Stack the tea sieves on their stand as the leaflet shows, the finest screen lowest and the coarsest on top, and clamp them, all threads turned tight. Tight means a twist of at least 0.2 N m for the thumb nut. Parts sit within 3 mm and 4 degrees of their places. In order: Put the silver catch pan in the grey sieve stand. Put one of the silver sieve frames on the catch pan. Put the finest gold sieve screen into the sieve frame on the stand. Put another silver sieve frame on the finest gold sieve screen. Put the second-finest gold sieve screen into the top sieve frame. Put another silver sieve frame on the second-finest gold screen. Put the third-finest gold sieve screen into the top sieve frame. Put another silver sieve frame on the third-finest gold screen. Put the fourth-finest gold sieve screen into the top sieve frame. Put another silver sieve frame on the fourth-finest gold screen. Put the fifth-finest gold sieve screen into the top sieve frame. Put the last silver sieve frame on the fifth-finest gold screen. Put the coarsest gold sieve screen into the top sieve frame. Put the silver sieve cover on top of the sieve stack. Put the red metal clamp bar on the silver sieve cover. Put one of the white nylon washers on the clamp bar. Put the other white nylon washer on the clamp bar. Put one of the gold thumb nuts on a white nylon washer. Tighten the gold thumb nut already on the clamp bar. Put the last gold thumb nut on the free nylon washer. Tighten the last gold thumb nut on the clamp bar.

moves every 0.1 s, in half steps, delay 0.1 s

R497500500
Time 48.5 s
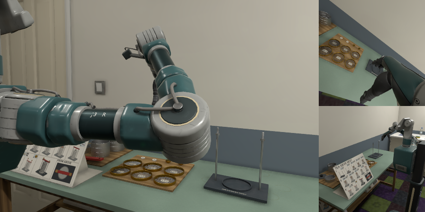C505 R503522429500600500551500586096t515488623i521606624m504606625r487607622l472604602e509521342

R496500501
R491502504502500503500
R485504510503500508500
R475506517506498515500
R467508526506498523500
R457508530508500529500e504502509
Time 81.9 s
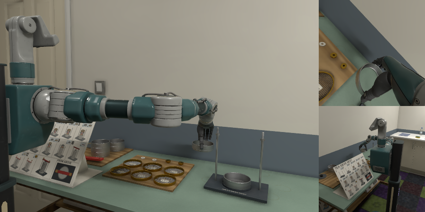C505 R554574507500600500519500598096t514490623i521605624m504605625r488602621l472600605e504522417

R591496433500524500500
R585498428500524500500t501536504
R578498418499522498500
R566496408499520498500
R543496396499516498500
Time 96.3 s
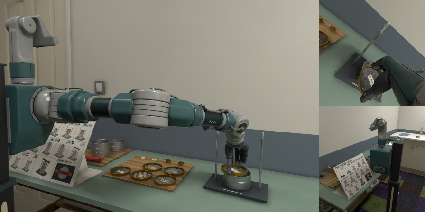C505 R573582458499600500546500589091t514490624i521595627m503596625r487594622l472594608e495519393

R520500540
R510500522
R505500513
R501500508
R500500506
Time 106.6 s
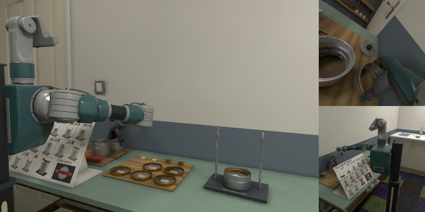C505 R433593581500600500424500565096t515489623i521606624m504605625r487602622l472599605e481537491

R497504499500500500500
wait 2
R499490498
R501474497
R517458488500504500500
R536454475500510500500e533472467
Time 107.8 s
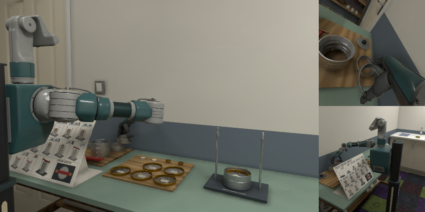C505 R453583569500600500437500577096t514487623i522605624m504604625r488601622l472598606e496530471

R596494440500524500500
R596492440500524500500
R594494440498524501500
R594494440497524499500t501541504i497479504m501487500
R596492440499524498500e515482427
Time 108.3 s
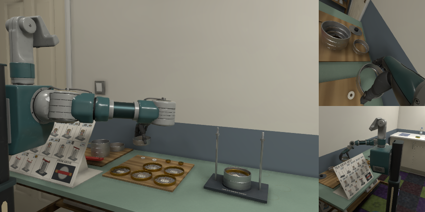C505 R479582553499600500456500590096t514487623i522605624m504604625r488601622l472598606e504528449

R596492440500524500500
R596492440500524500500
R596494440499524498500
R596492440499524498500
R594492440500524500500
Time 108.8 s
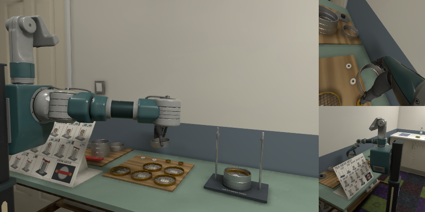C505 R502580539500600500474500597096t514487623i521605624m504603625r488601622l472598606e505525434

R593492438500524500500
R595492438500524500500
R594492440499524498500
R594492442499524498500
R594492440500524500500
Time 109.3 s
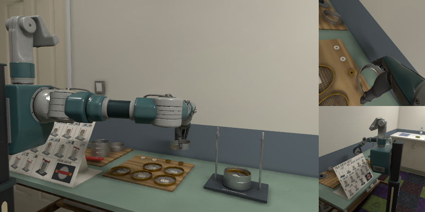C505 R530578521500600500499500600096t514487623i521605624m504603625r488601622l472598606e504523420

R596492440500524500500
R596492440499526498500
R595494438499526498500
R593494438500524500500
R590492435500524500500
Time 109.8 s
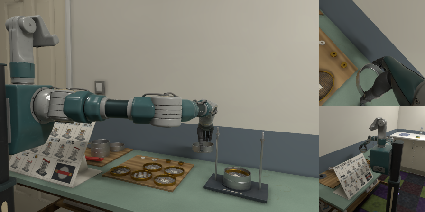C505 R556576505500600500521500598096t514487623i521605624m504603625r488601622l472598606e504522416

R587492432499524498500
R581492421499522498500t502541504i497480504
R572494414499520498500
R553494403499518498500
R534496397500516500500
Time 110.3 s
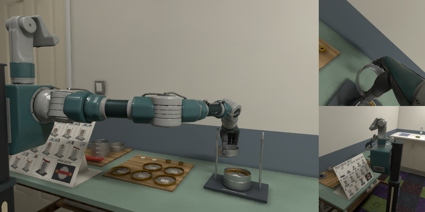C505 R576574488500600500539500592096t515487623i521605624m504603625r488601622l472598606e504522415

R507500396500510500500
R485506408499506498500
R479514444
R483522481
R490522501e500518494
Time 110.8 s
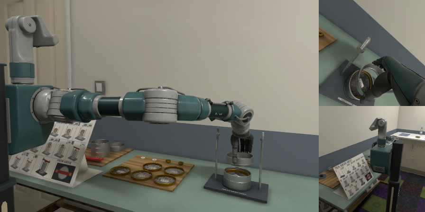C505 R578576464500600500547499588096t515487623i521605624m504603625r488601622l472598606e499517400

R494514500
R494506502
R494506500
hold
hold
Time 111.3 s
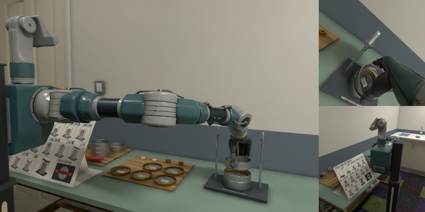C505 R577579464500600500547500588096t515487623i521605624m504603625r488601622l472598606e498519399

hold
hold
Rt500540504m502487501
R498500501
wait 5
R496498501
hold
hold
hold
R499510498503500503500
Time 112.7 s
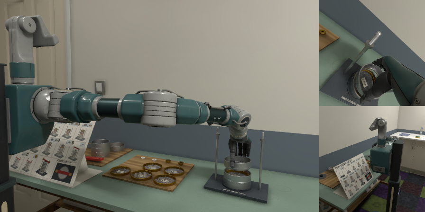C505 R577579465500600500547500588096t515487623i521605624m504603626r488600622l472598606e498519399

R501518496506500506500
R501518496506500506500
R499514498
R497512499
R498510501
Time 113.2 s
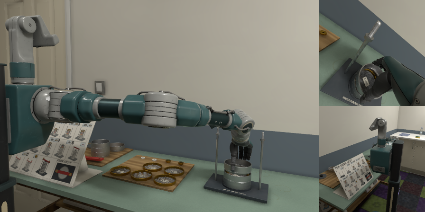C505 R577582464496600504547498589096t515487623i521605624m504603626r488600622l472598606e499520401

R498510501500500500500
R498510501
Rt499540504i497481504r502494501
hold
hold
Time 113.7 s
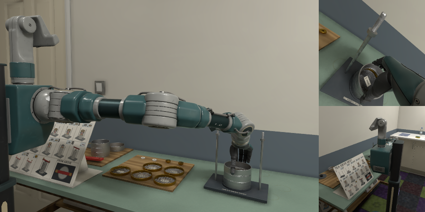C505 R577585464496600504546498589096t515487623i521605624m504603626r488600622l472598606e499521401

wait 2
Rt499520505i498491503m501494501r501497500
Rt501500500i500501500m500499500r500499500
Rt501500500m500501500r500501500l500501500
Rt501500500i500502499m500502500r500502500l500502499
Rt499500500i500502499m500502500r500503500
Rt499498499i500503499m500503499r500503500l500503498
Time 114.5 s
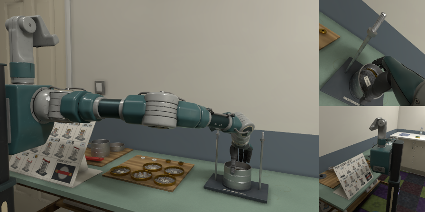C505 R577585464496600504546498589096t515484621i521607624m504605626r488602622l472598606e499521401

Rt499498498i500503499
Rl500503499
Rt501502500i500501499m500502498r500505498l499506497
Ri500500499l500507496
Rm500502499r500504498l500505497
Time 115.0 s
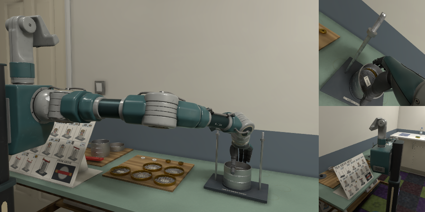C505 R577585464496600504546498589096t514482620i521609623m504609624r487608621l472603603e499521401

R496502501i500505498l500504497
Rt500501500i500506497l499504497
Rt500501499i500503498
Rt500499498i500500499
Rt500498497i500500499
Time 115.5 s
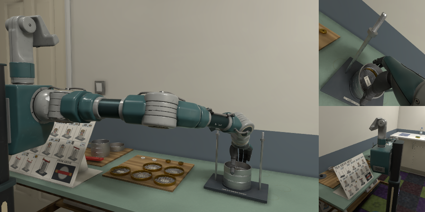C505 R577585464496600504546498589096t515483621i521610623m504610623r487610620l473605601e499521401

Rt500499500
Rt500501502i501503497
R497490499t500500501i501511494m500502499r500503499l500504497
R497470497i500505497
R488454485i500501499m500502499
